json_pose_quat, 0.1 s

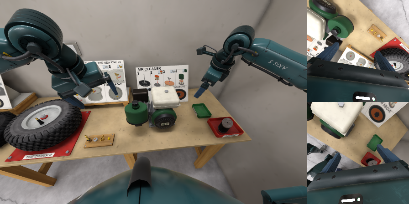R 487 -265 330, 32 5 -94, 74 -63 22, 110. L 407 161 360, 32 -7 -95, -34 92 -18, 110. Base. Head -5 42. Camera 112 -7 591, 74 -7 -67, -9 -100 0
{"right": {"position": [0.487, -0.265, 0.330], "rotation": [0.046, 0.889, 0.426, 0.160], "gripper": 0.110}, "left": {"position": [0.407, 0.161, 0.360], "rotation": [0.151, -0.184, 0.969, -0.063], "gripper": 0.110}, "base": [0.000, 0.000, 0.000], "head": [-0.090, 0.732]}

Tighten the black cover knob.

{"right": {"position": [0.487, -0.265, 0.329]}, "left": {"position": [0.399, 0.174, 0.364], "rotation": [0.164, -0.231, 0.957, -0.068]}}
